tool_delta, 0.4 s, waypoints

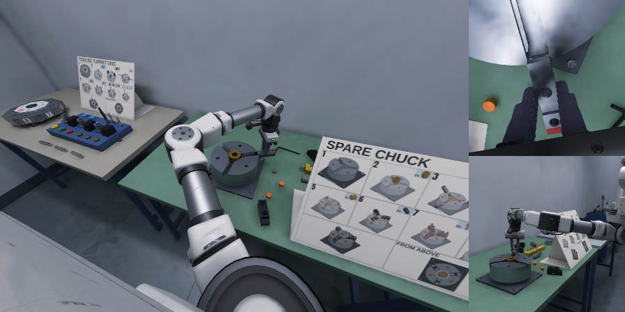R 144 493 548, 0 100 0, -17 0 99, 22. Base. Camera 615, 0 70 72, 100 0 0

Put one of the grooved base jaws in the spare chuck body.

R523500499501500500479 B500500500
